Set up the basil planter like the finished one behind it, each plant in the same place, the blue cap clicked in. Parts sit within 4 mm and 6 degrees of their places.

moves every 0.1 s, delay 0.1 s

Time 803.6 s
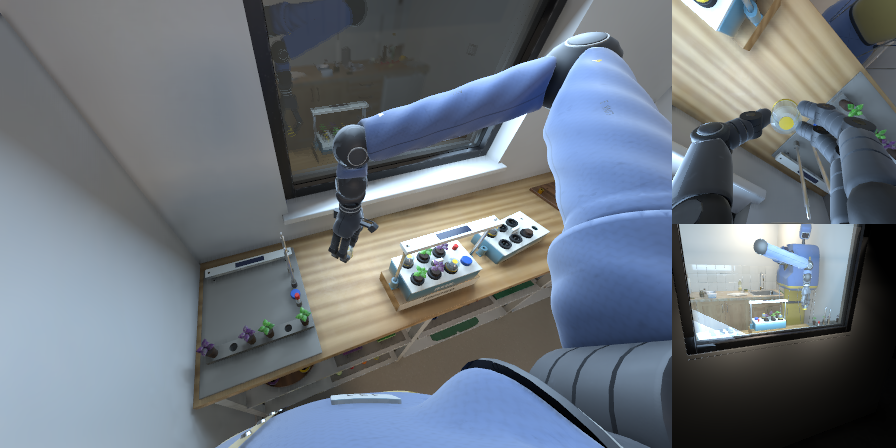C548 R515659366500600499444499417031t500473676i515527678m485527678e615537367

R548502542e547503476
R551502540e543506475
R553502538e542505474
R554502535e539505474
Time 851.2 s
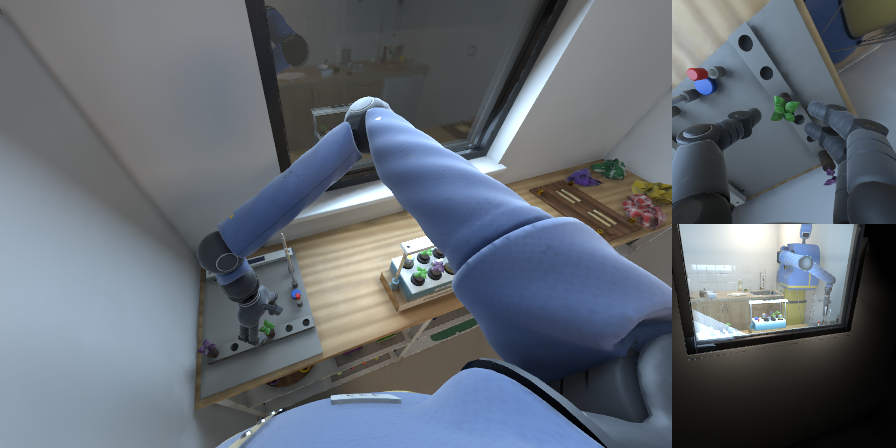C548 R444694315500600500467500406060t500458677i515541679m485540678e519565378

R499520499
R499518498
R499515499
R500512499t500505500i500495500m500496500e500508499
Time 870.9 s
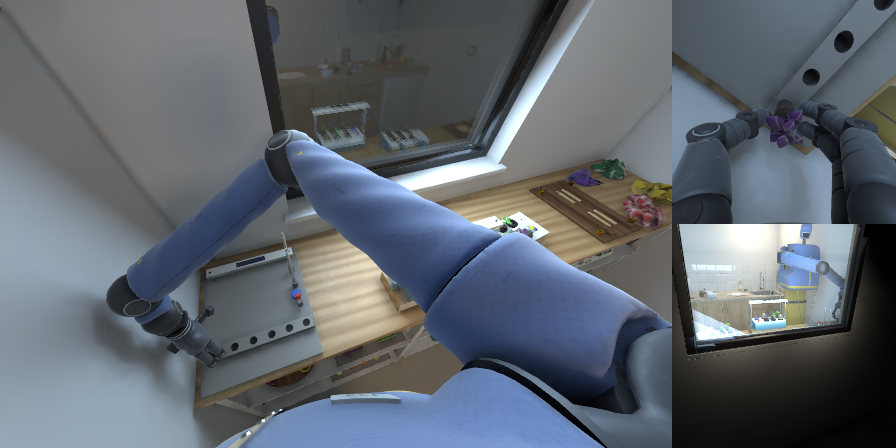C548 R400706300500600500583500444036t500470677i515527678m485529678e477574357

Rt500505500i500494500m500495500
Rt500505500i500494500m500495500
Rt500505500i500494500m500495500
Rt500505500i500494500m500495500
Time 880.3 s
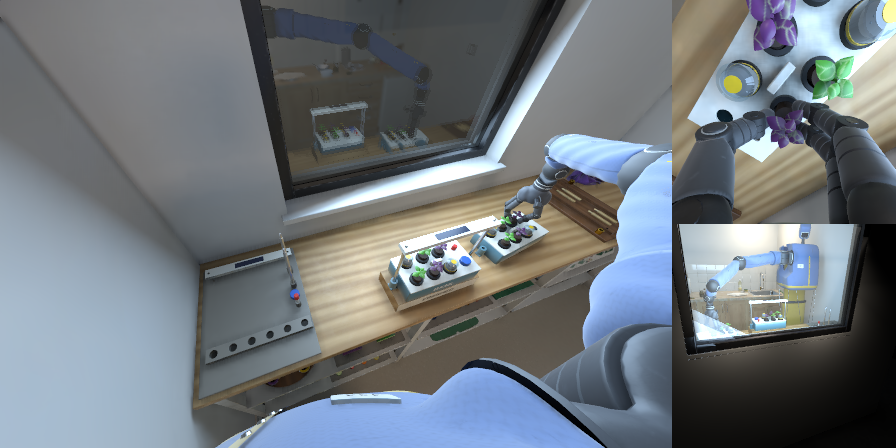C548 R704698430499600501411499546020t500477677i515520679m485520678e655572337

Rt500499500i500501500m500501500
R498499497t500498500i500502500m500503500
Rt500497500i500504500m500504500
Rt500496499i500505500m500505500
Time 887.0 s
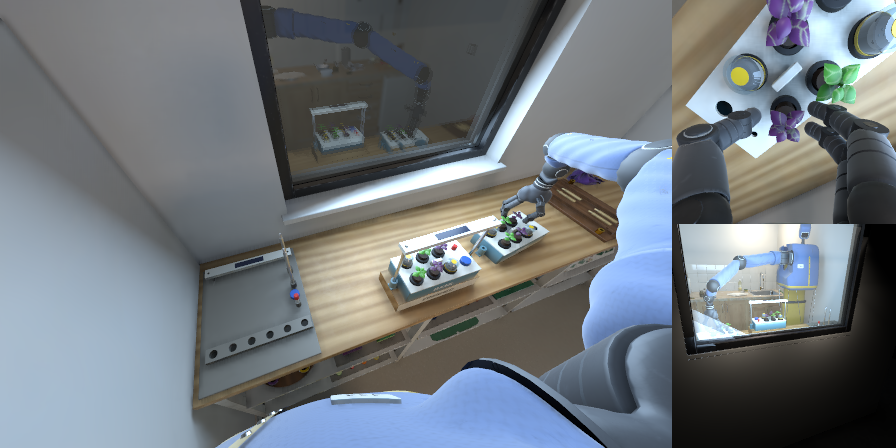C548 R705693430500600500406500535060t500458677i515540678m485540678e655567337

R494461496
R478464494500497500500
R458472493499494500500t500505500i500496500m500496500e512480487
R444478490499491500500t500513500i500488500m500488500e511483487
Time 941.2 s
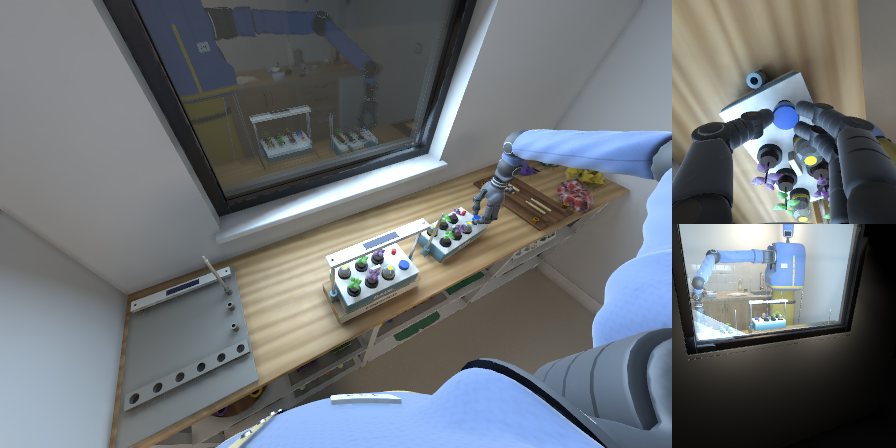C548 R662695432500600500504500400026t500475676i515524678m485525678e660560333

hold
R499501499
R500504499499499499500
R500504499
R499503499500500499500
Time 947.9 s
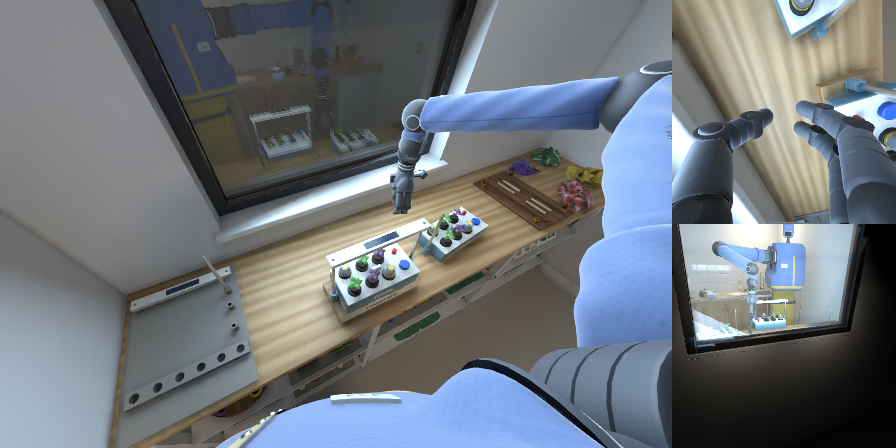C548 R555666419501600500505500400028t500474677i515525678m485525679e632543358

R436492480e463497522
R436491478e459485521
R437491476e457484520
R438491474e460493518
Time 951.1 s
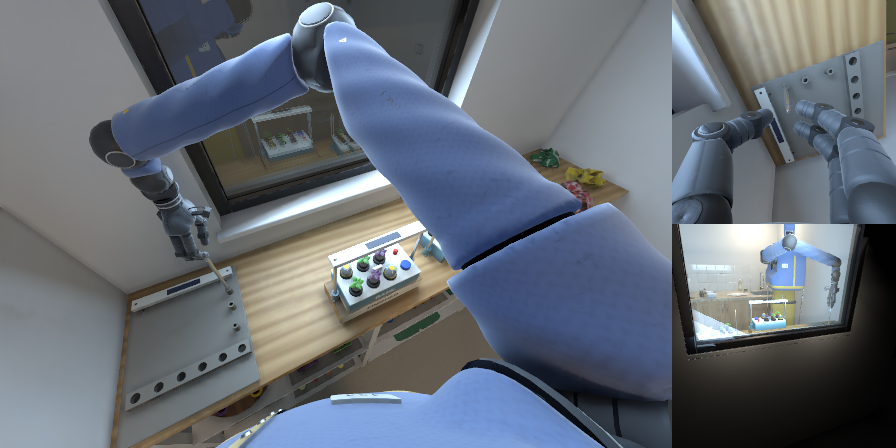C548 R395651358501600499505499400028t500474677i515525678m485525679e496528366

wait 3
R500499499
hold
hold
R499508498
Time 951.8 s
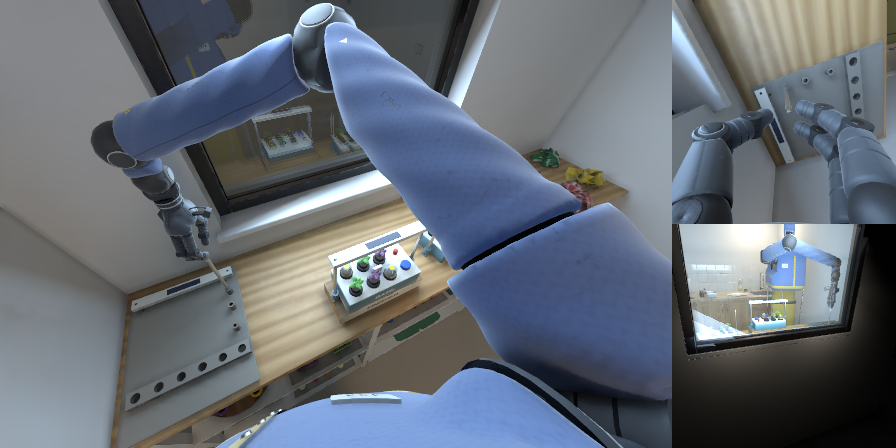C548 R396651358501600499505499400028t500474677i515525678m485525679e497528366

R498517498
R498524498
R499527498
R499526499
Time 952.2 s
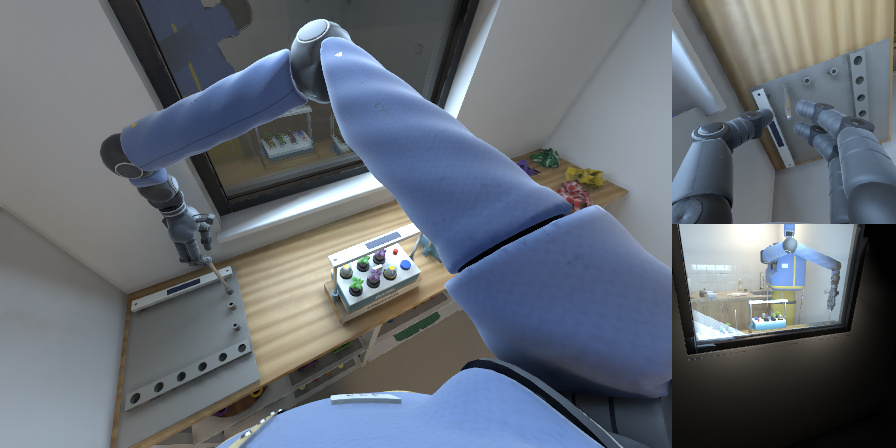C548 R395661358501600499505499400028t500474677i515525678m485525679e495535366

R499523498
R500518498
R501515498501500501500t500504500i500496500m500495499e497511500
R500511499t500505500m500494499e498508500
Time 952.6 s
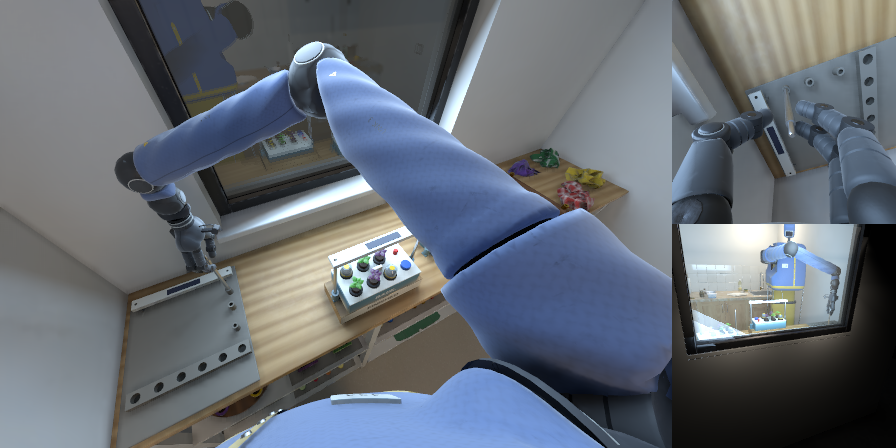C548 R395670358501600500505500400027t500475677i515524678m485524678e493540366

R500507499t500505500i500496500e499505500
R500503499t500505500i500496500m500495500
Rt500505500i500496500m500496500
Rt500505500i500496500m500496500
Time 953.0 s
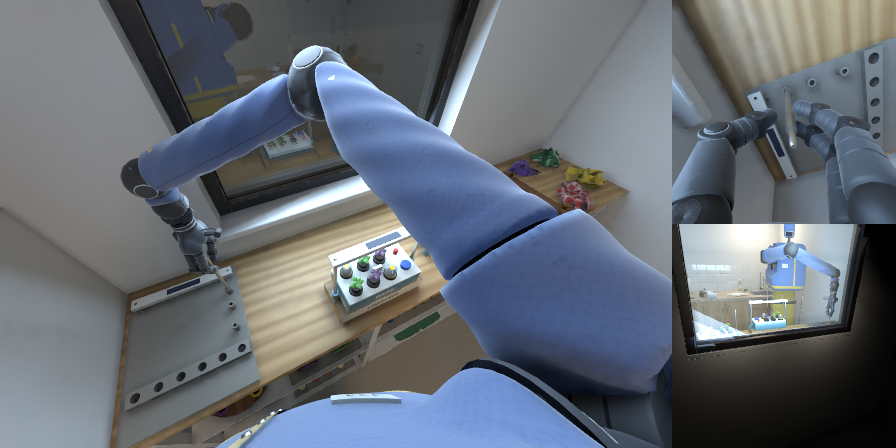C548 R395672358500600500505500400015t500481677i515519678m485518678e493541367

Rt500505500i500496500m500495500
Rt500505500i500496500
Rt500505500i500496500m500496500
Rt500505500i500496500m500495500
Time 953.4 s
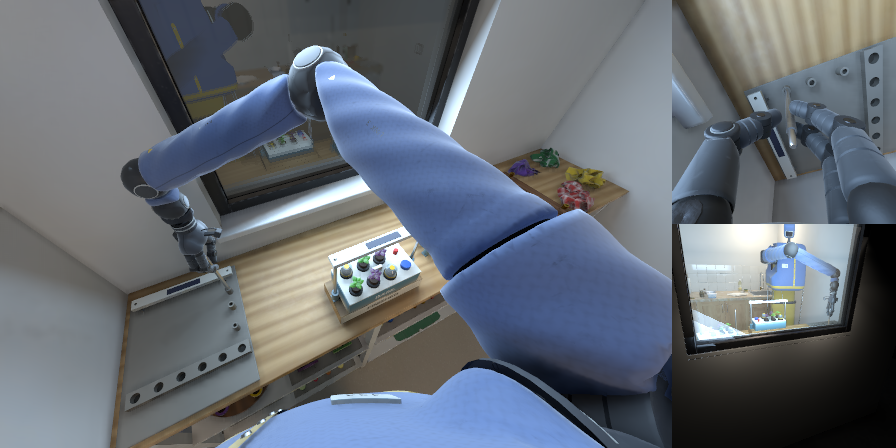C548 R395672358500600500505500400004t500487677i515515678m485513678e493541367

Rt500505500i500495500m500495500
Ri500495500m500495500
Rt500501500i500495500m500496500
R500498499t500501500i500499500m500499500
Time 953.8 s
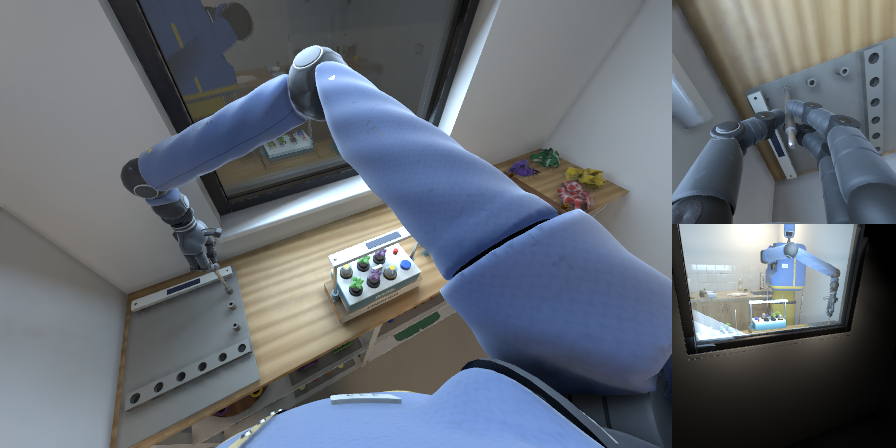C548 R395672358500600500505500400000t500491677i515511678m485509678e493541367

R500491499t500504498i500498499m500498499
R500484499t500508497i500496498m500496498
R500479498t500509496i500495497m500495497
R500479498
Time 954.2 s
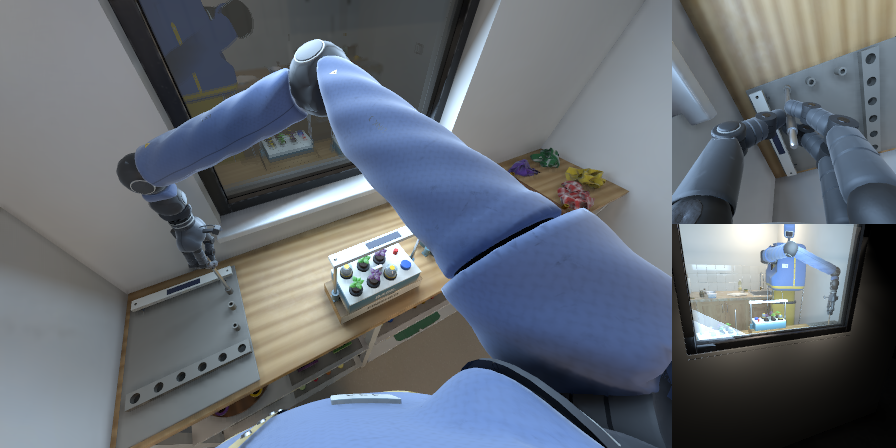C548 R395668358500600500505500400000t500493676i515509678m485507678e494539366

R501479499t500506497i500495498m500495498
R504480500i500496499
R508482501
R514484502
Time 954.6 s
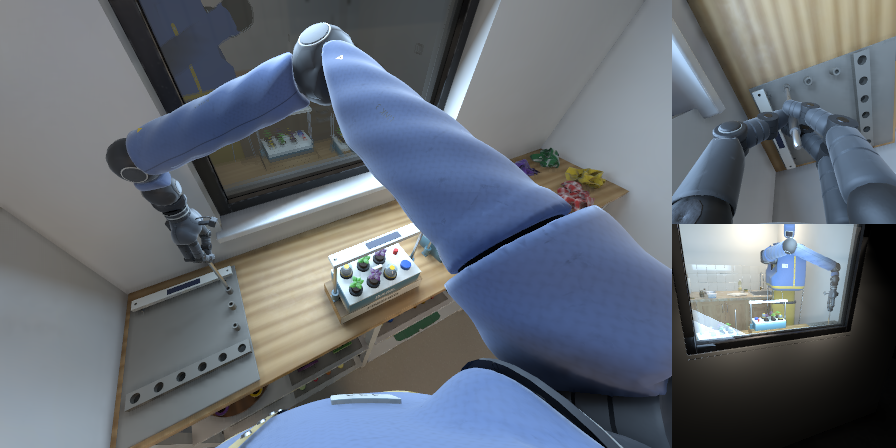C548 R397658358500600500505500400000t500495675i515507677m485506677e497532367

R522485504
R529485505
R538485509e535487511
R546485511e543486512
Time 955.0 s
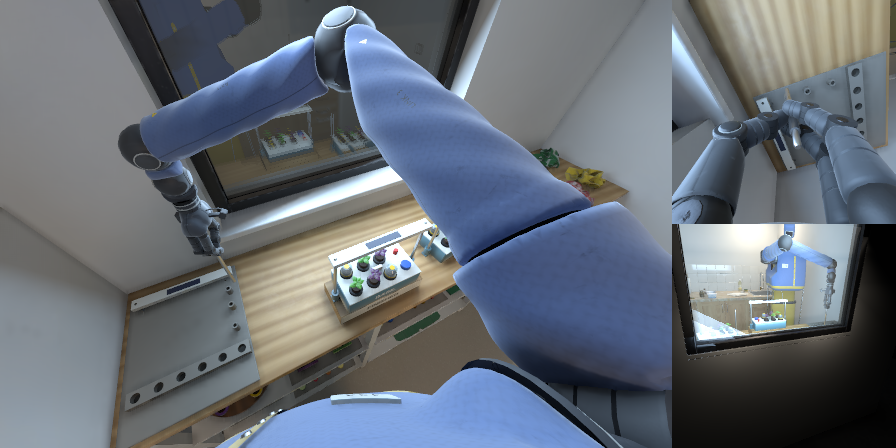C548 R409653361500600500505500400000t500495675i515507677m485506677e509527371

R552485513e551487513
R556486514e555489512
R559487516e558490510
R561488516e559490507
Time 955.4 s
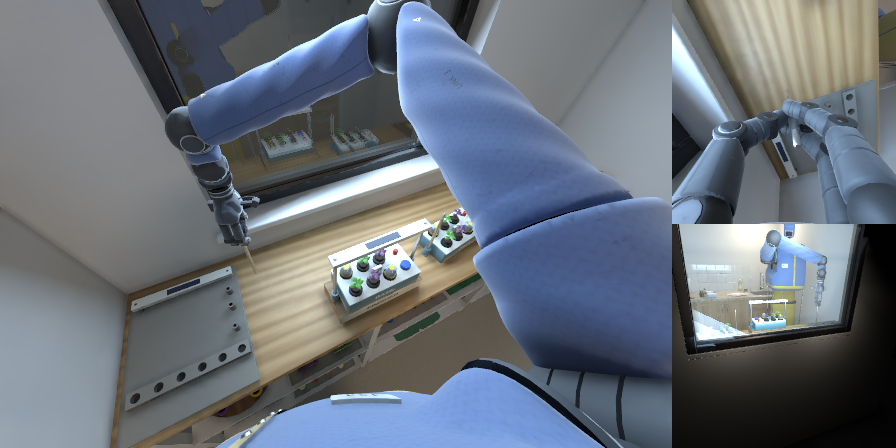C548 R433647367499600500505500400000t500495675i515507677m485506677e533521376

R562488517e560490504
R561489517e559492501
R561491517e560495499
R560492517e559495496
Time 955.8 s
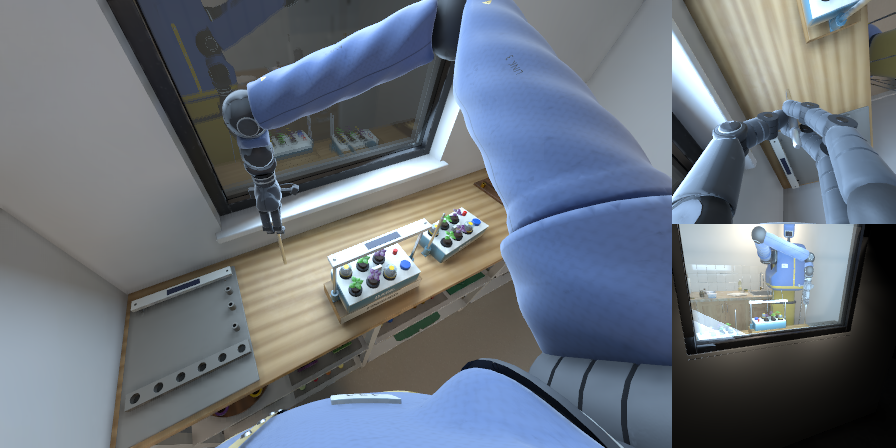C548 R460643375499600500505500400000t500495675i515507677m485506677e560517376

R560492519e559495493
R561491520e559495490
R561491520e558497488
R560492519e556499486
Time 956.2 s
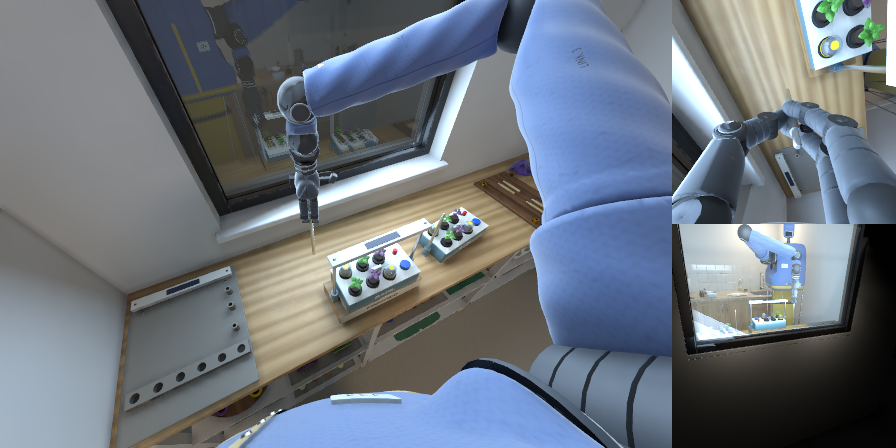C548 R486640384499600500505500400000t500495675i515507677m485506677e587514372

R560492519e553500484
R561493519e554500481
R561493519e550502480
R562493520e550503478
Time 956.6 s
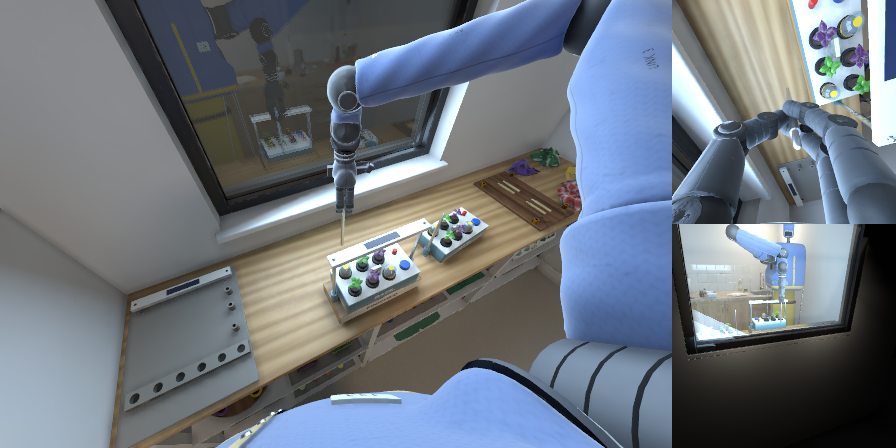C548 R513637393499600500505500400000t500495675i515507677m485506677e610514363

R561493520e547503477
R561494520e544504476
R560493520e541505476
R561494520e538506476
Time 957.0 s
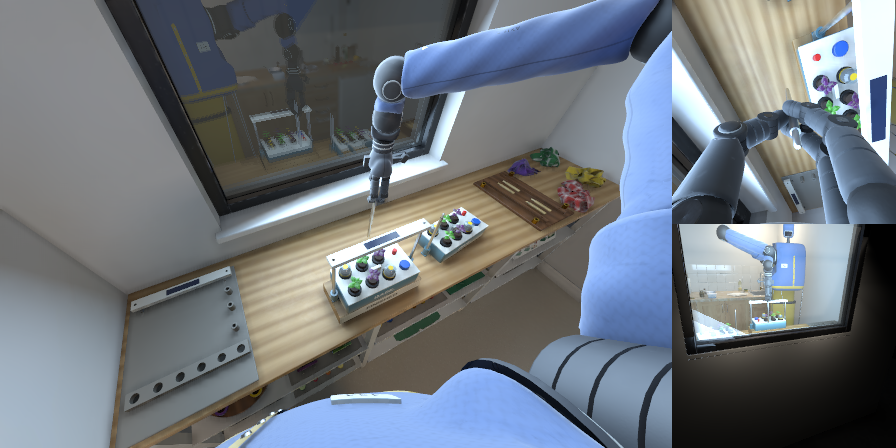C548 R540635402499600500505500400000t500495675i515507677m485506677e630515352

R561494520e534506477
R560494520e531507478
R560493521e528507479
R561494521e525508481
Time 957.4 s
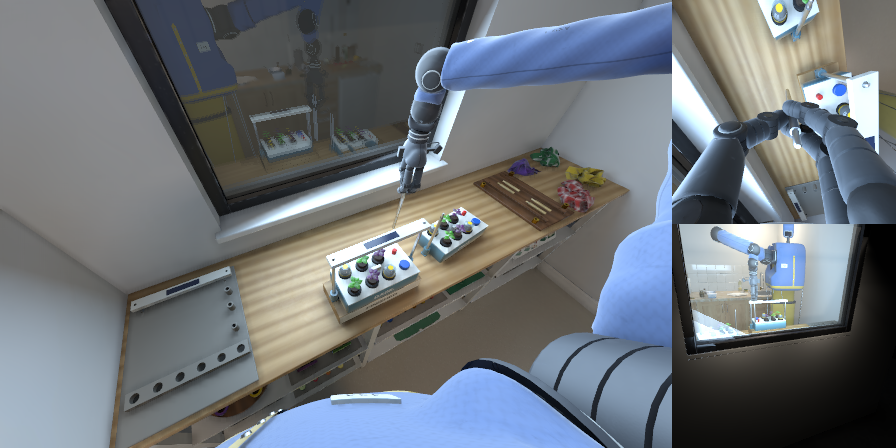C548 R567633411499600499505499400000t500495675i515507677m485506677e644518342

R561494521e521507483
R560495521e517506485
R560496521e514507488
R560496522e512507490
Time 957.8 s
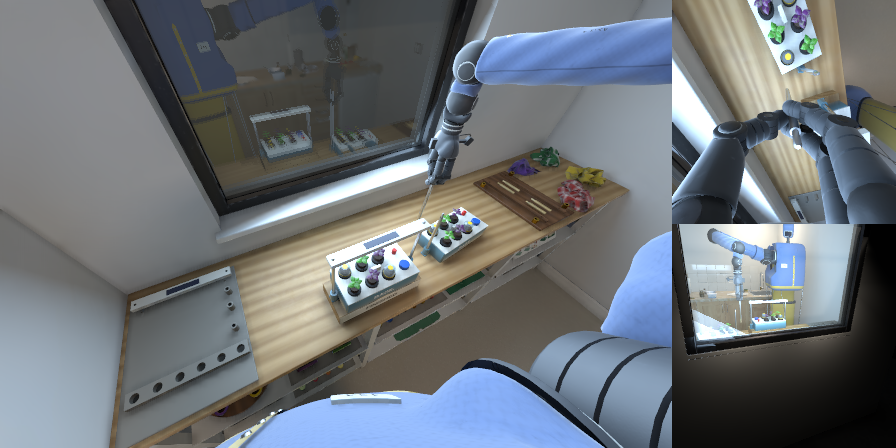C548 R594632421499600499505499400000t500495675i515507677m485506677e653520334

R560497522e508506494
R560498522e505506497
R560498522e502505500
R560498521e499505503
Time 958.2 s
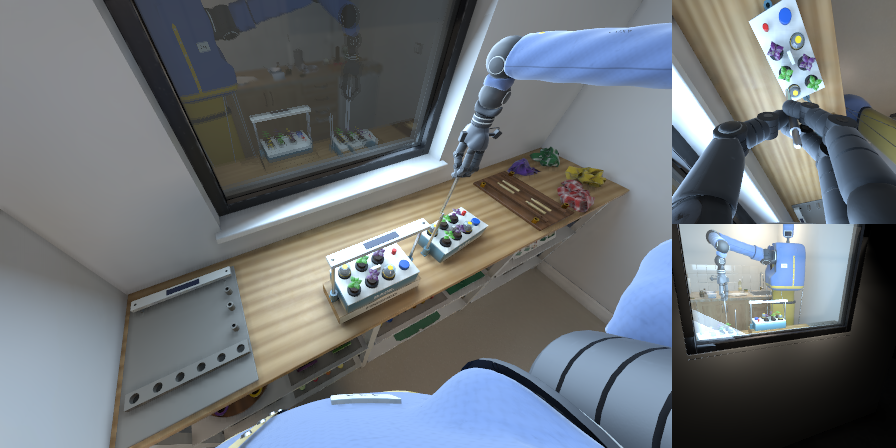C548 R621632430499600499505499400000t500495675i515507677m485506677e657522331

R559497521e496504506
R558498521e492504511
R555498521
R551500519
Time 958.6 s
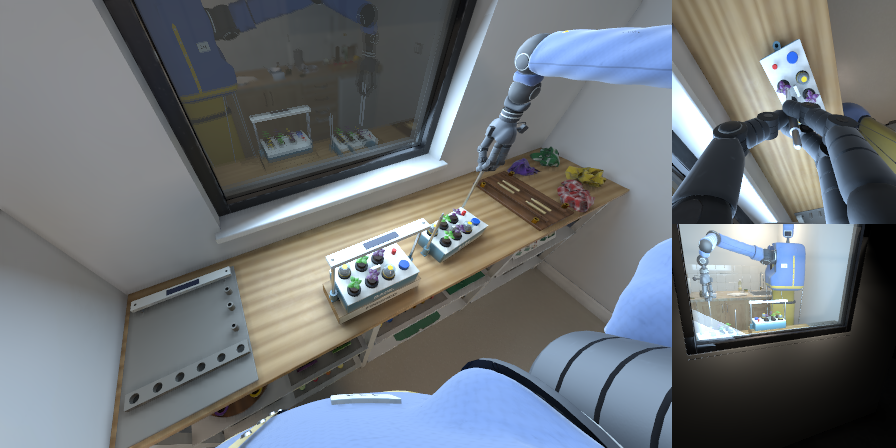C548 R646633439499600499505499400000t500495675i515507677m485506677e655524333

R545503517
R539506515
R530510512
R523514508
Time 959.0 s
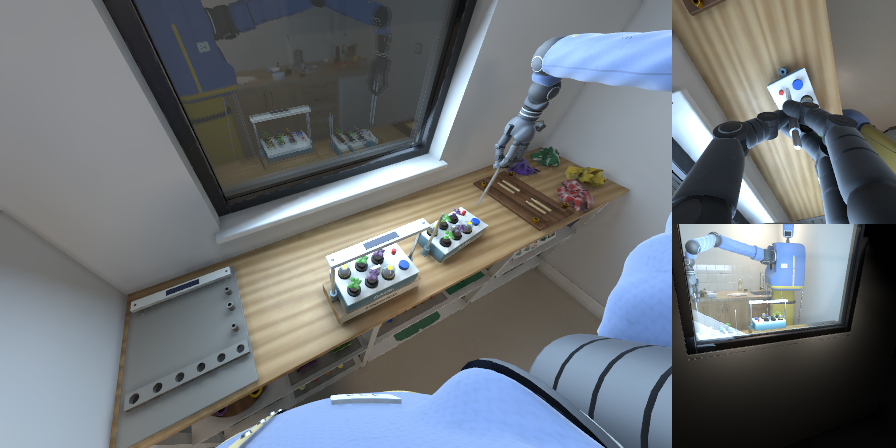C548 R665636446499600499505499400000t500495675i515507677m485506677e650527339

R514519505
R508523503e491525515
R504524501
R502522499
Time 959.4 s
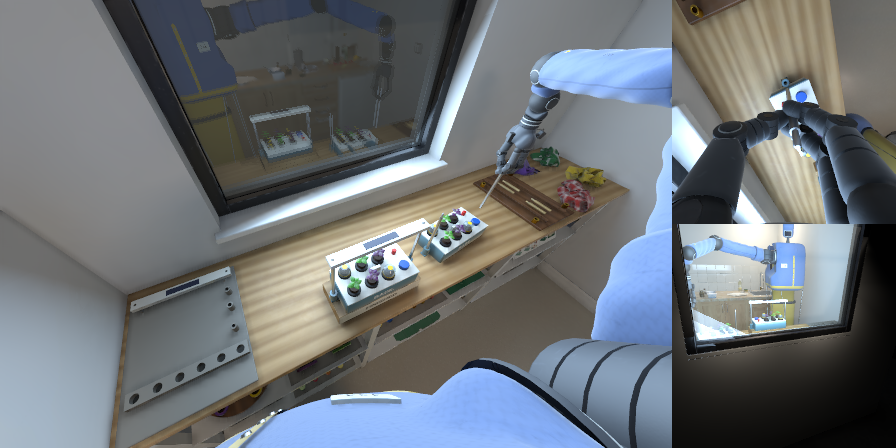C548 R670646448500600499505499400000t500495675i515507677m485506677e649535342

R500516498
R499510498t500504498i500498499m500497499
R498504498t500503499m500498499
Ri500499499
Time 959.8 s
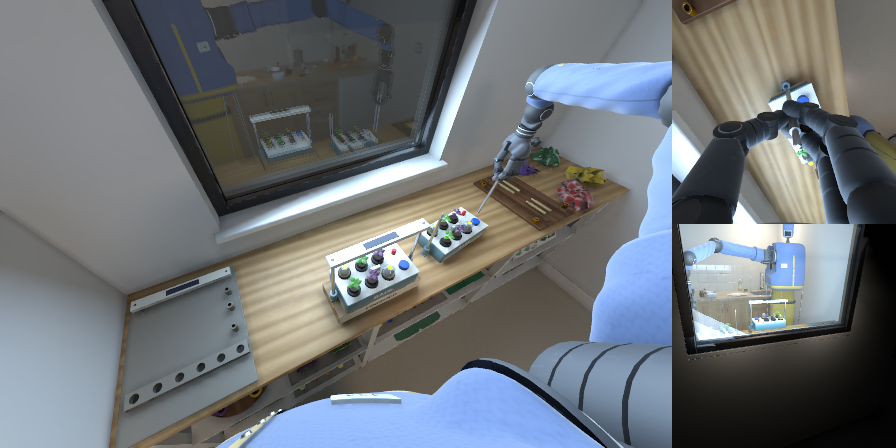C548 R670652448500600499505499400000t500495675i515507677m485506677e649538343

hold
hold
hold
hold
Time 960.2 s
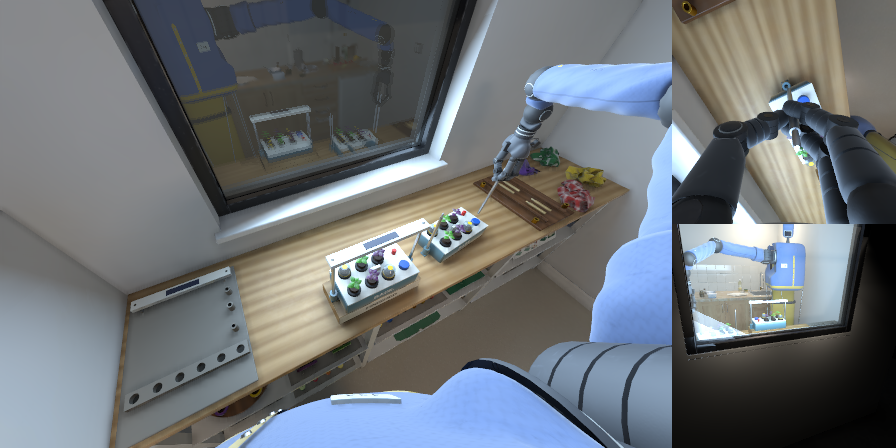C548 R670652448500600500505500400000t500495675i515508677m485506677e649538343

R498497497
hold
R498497497
hold
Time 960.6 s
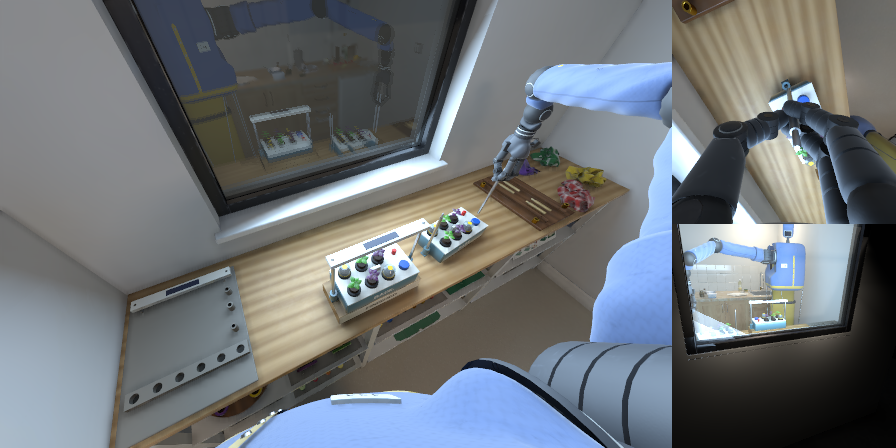C548 R670652448500600500505500400000t500495675i515508677m485506677e649537342

hold
hold
hold
hold
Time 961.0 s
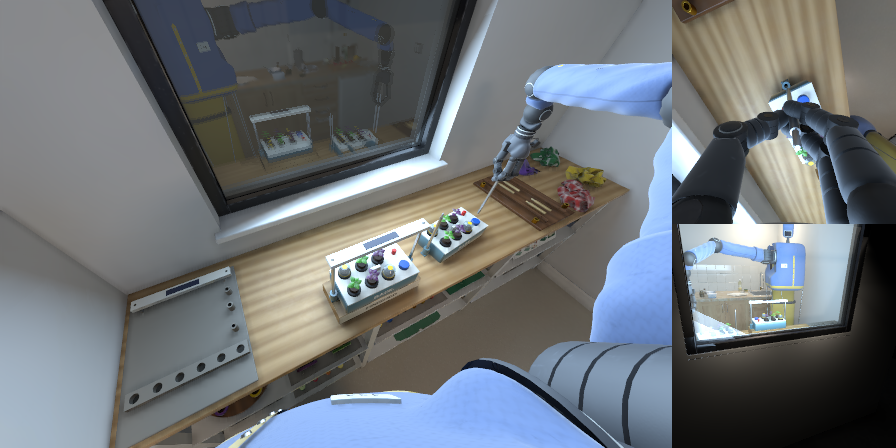C548 R670652448500600500505500400000t500495675i515508677m485506677e649537342

R499501498
R499505498
R500509499
R500511500e491519511
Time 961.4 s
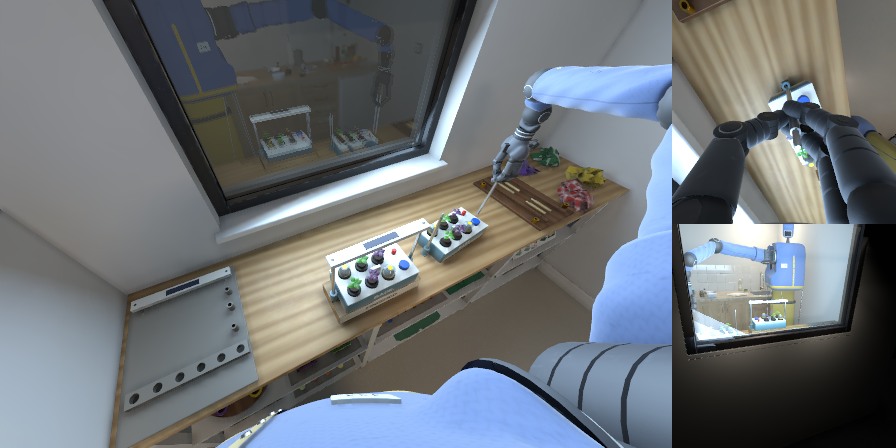C548 R670655448500600500505500400000t500495675i515508677m485506677e649539343

R500512500e491520511
R500512499t500504498i500497499m500497499e492518510
R499507500t500505498m500496499
R499504499i500496499
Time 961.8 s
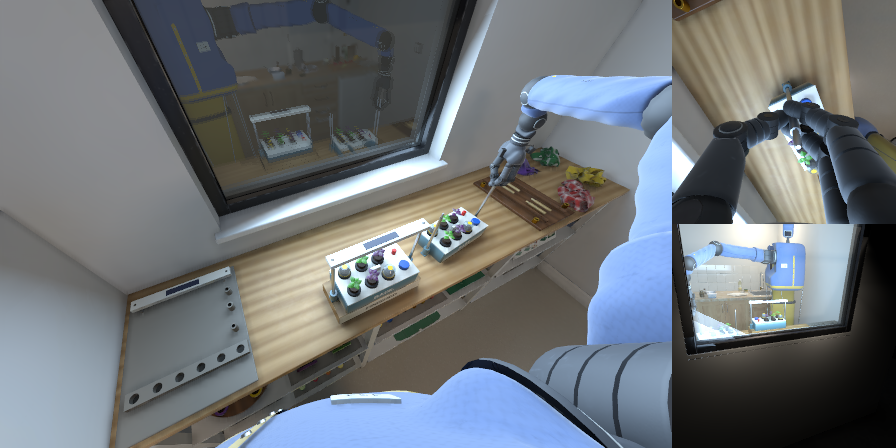C548 R671660449500600499505499400000t500495675i515508677m485506677e648544344

hold
hold
Rt500505498m500495498
hold
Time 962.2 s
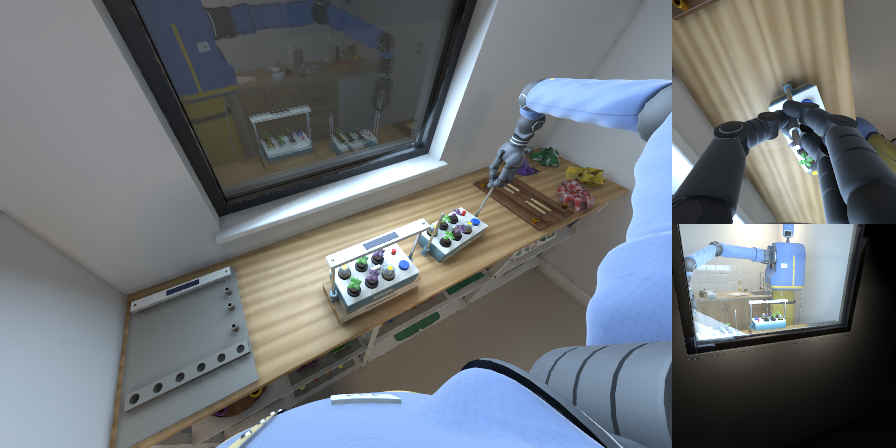C548 R671661449500600500505500400000t500496676i515507677m485506677e648545344

hold
hold
hold
hold
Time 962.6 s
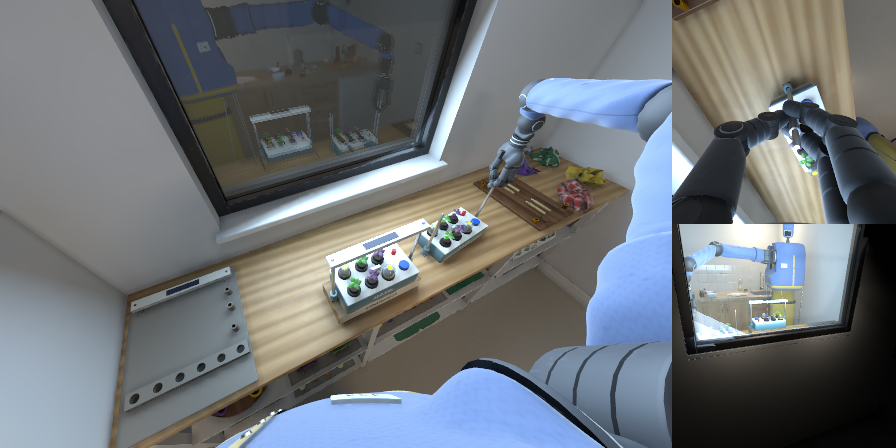C548 R671662449500600500505500400000t500496676i515507677m485506677e648545344

hold
hold
hold
hold
hold
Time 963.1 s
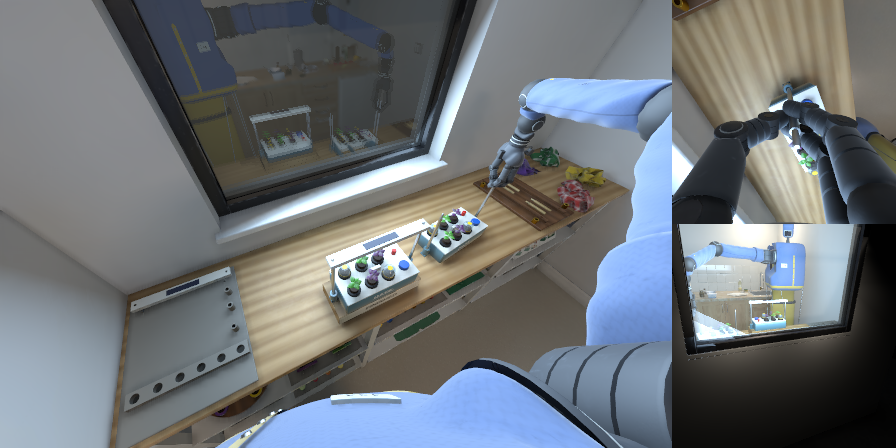C548 R671662449500600500505500400000t500496676i515507677m485506677e648545344

hold
R499499498
hold
R499499498
R499499499
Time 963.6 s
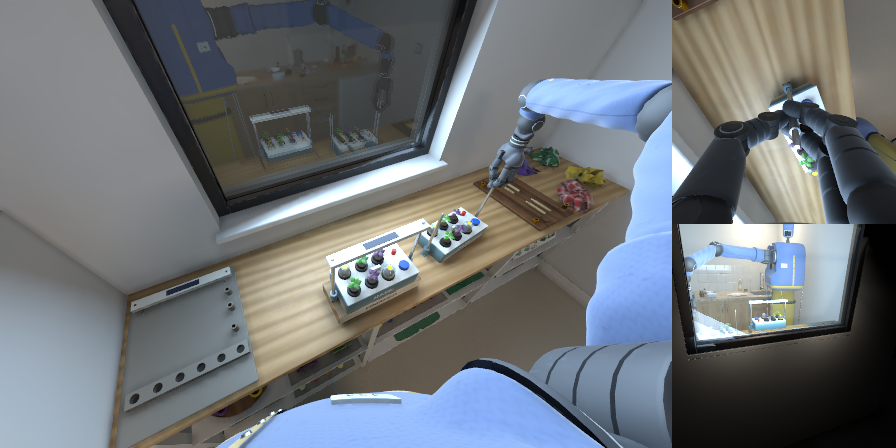C548 R671662449500600500505500400000t500496676i515507677m485506677e648545345

hold
hold
R499499498
hold
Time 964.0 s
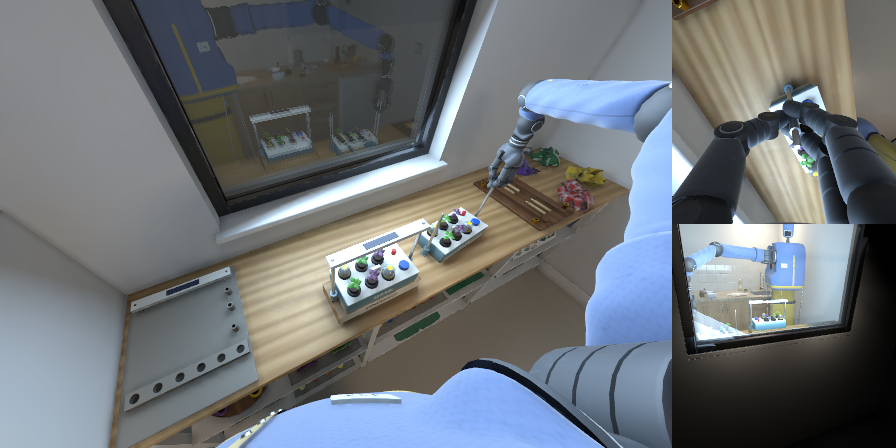C548 R671662450500600500505500400000t500496676i515507677m485506677e647545345

R499501498
R499502498
R499503498
R498502498
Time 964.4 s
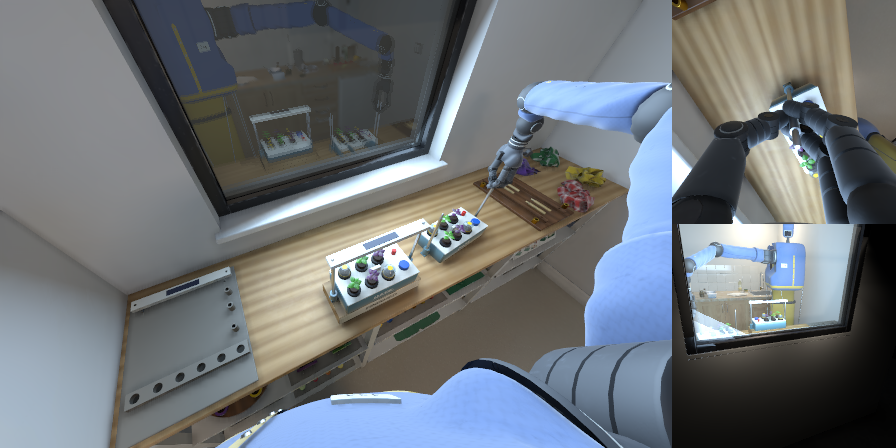C548 R671664450500600500505500400000t500496676i515507677m485506677e647546346

hold
R499499497
hold
hold
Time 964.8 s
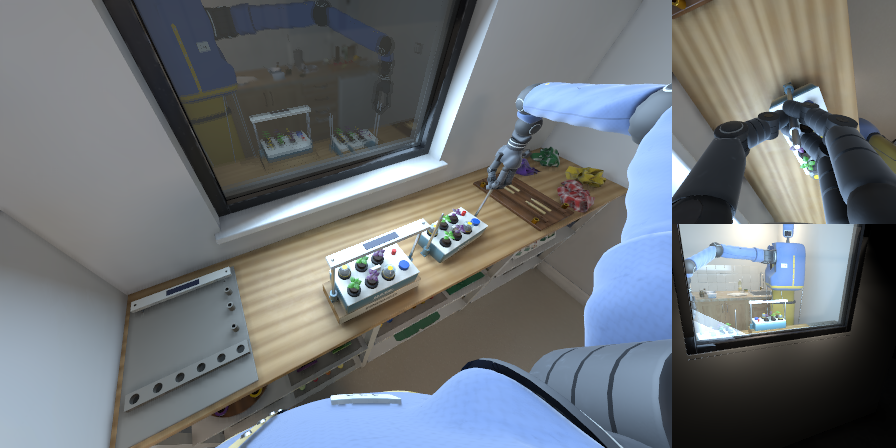C548 R671665450500600500505500400000t500496676i515507677m485506677e647547345

R498504496
R497510495
R498513496
R499511497
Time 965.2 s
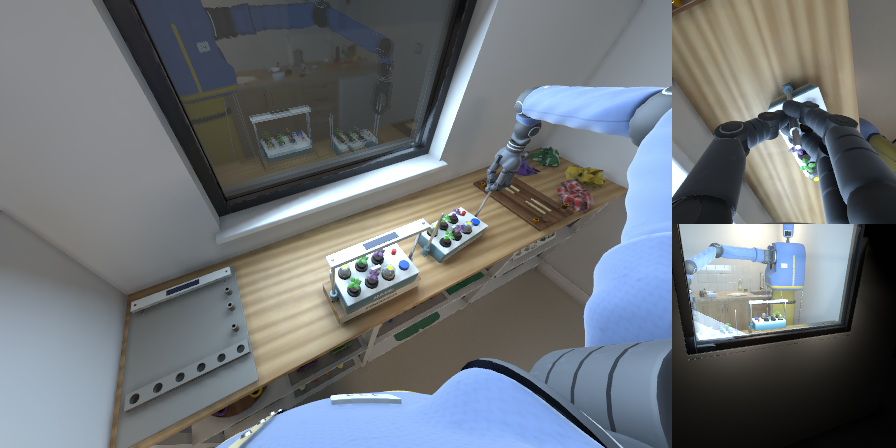C548 R671668449500600500505500400000t500496676i515507677m485506677e648548345

R499508497
R499505497
R499501498t500499499i500501499m500501499
Rt500488501i500510501m500511501
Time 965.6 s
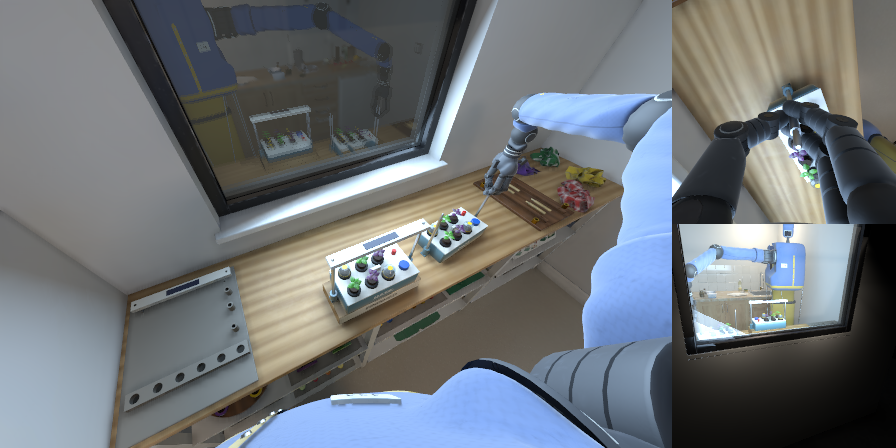C548 R671673449500600500505499400000t500496676i515507677m485506677e647551346

Rt500481501i500515501m500515501
Ri500515501m500516501
Rt500489500i500512500m500513500
Rt500495500i500510500m500510500
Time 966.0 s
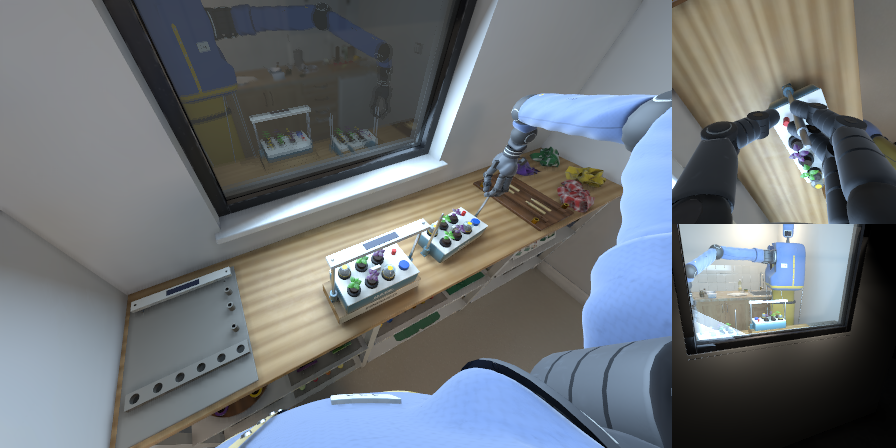C548 R671672449500600500505500400019t500478677i515520678m485519678e647551346

Ri500507501m500508500
hold
Ri500498500m500499500
Ri500496500m500496500
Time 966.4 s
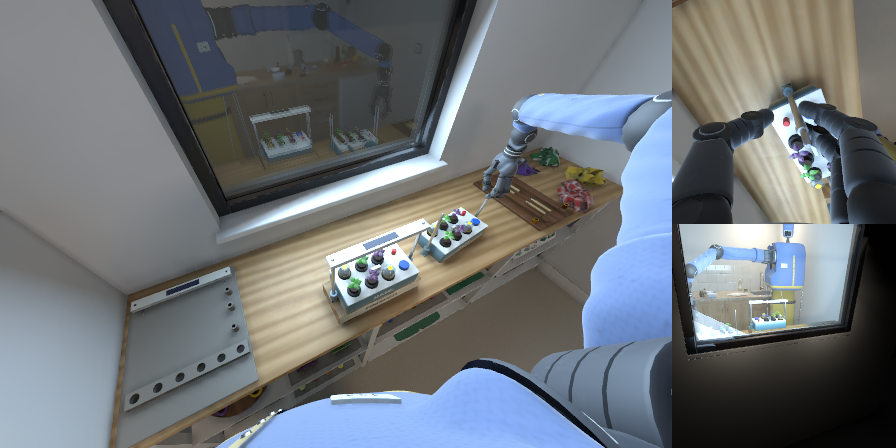C548 R671672449500600500505500400031t500475677i515528678m485528678e647551346

hold
Ri500497500
hold
Rm500499500
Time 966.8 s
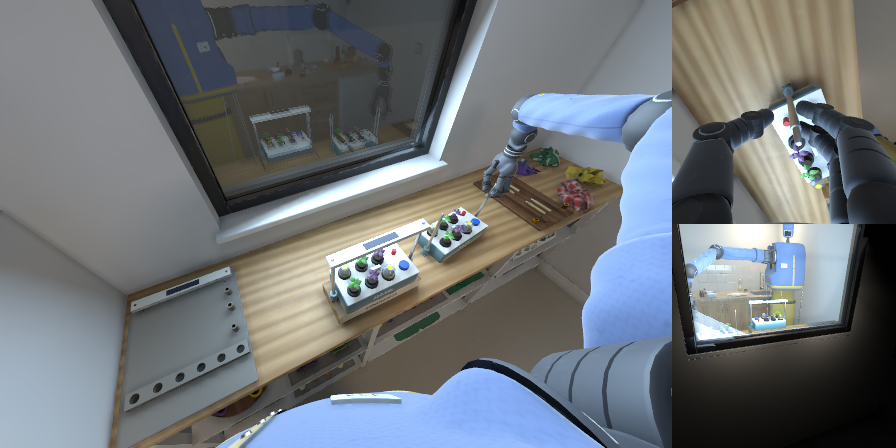C548 R671672449500600500505500400027t500475677i515524678m485524678e647551346

hold
hold
hold
hold
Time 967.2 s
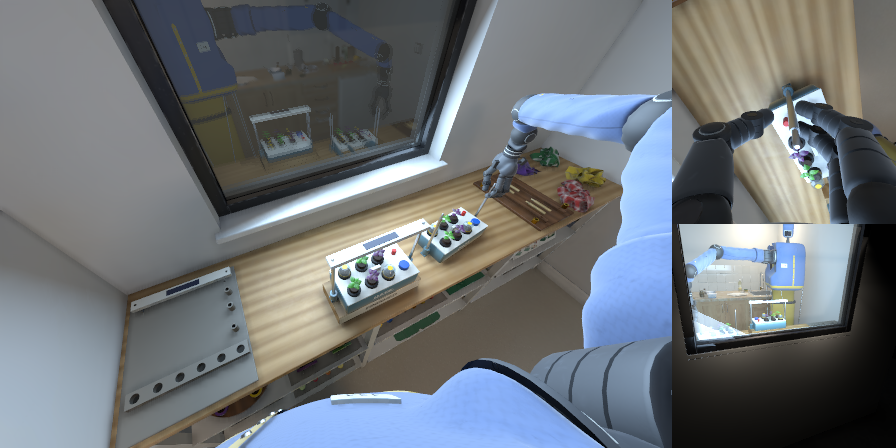C548 R671672449500600500505500400026t500475677i515524678m485524678e647551346

hold
hold
hold
hold
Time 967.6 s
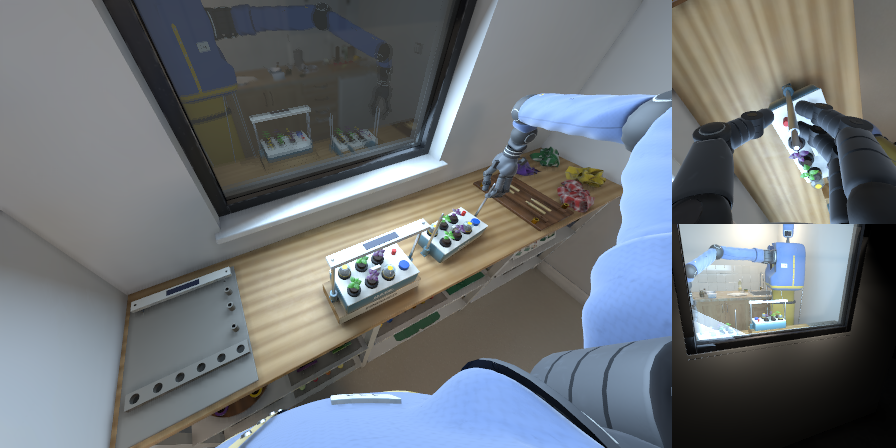C548 R671672449500600500505500400026t500475677i515524678m485524678e647551346

hold
hold
hold
hold
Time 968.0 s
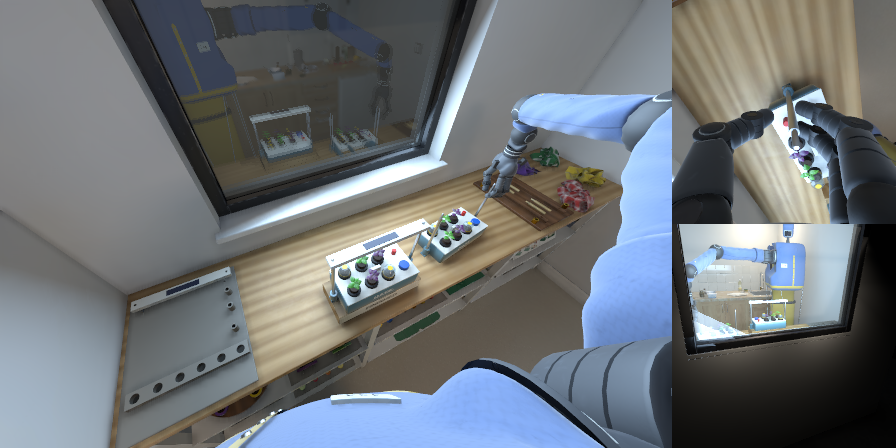C548 R671672449500600500505500400026t500475677i515524678m485524678e647551346

R499488497t500496500i500504500m500504500
R499476497t500489500i500511500m500511500
R499466498
R498461498
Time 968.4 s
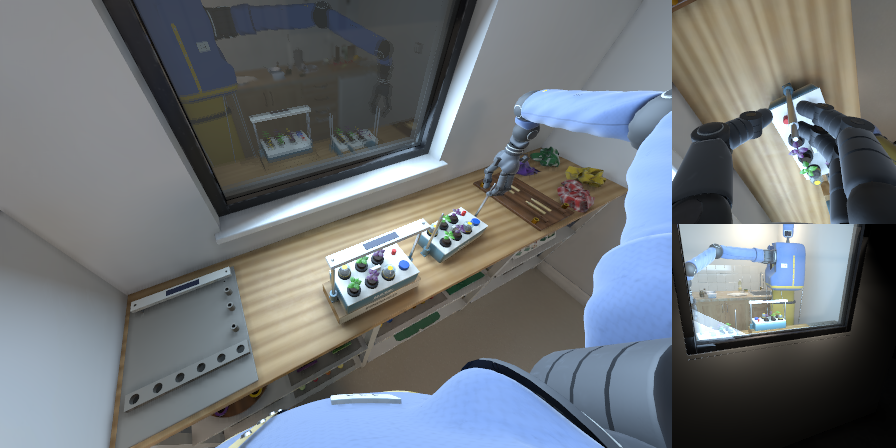C548 R671666449500600500505500400038t500469677i515529678m485529678e649546344

R498461498
R498465498
R499473498
R499481498
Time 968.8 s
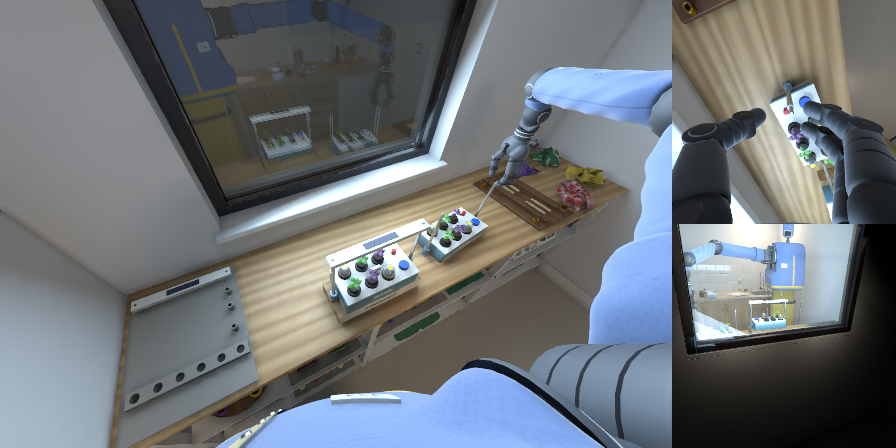C548 R671651449500600500505500400048t500464677i515534678m485534678e649540343

R499490498
hold
hold
B500501500
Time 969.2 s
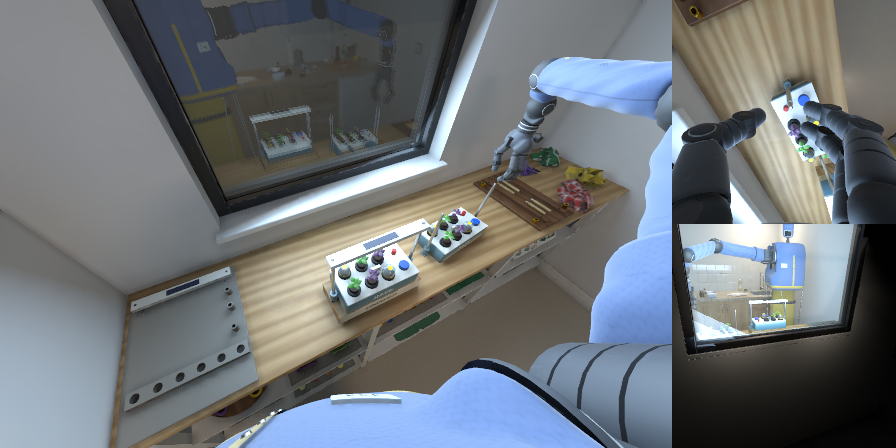C548 R671648449500600500505500400048t500464677i515534678m485534678e649539343

B499509503
B499524508
B498539513
B497547515
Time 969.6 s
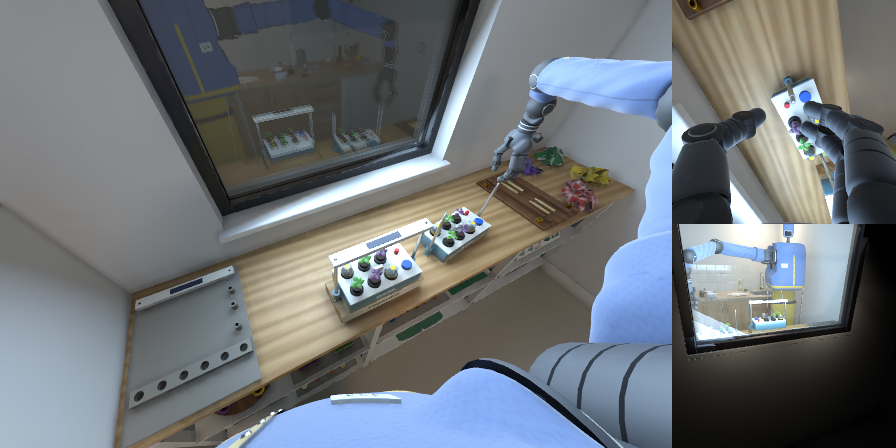C548 R669649449499600500505500400048t500464677i515535678m485534678e643538342

B498548515
B499541513
R505504498 B499527510
hold
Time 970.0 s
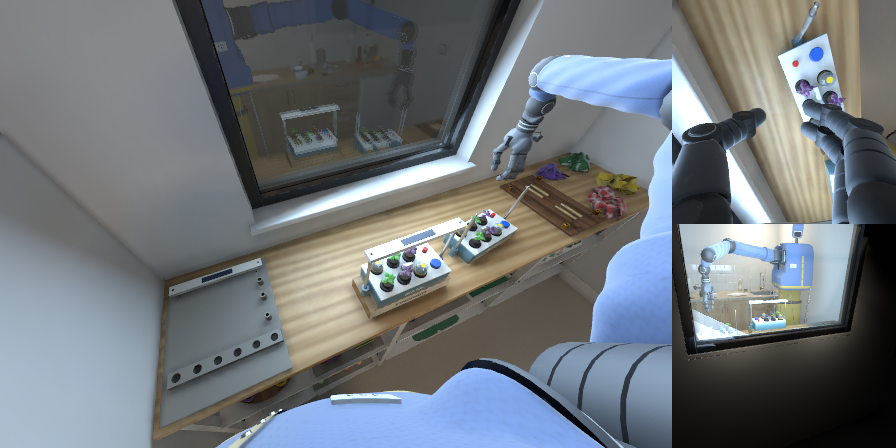C548 R672646449501600500505500400048t500464677i515535678m485534678e651539344

R509506500
hold
hold
hold
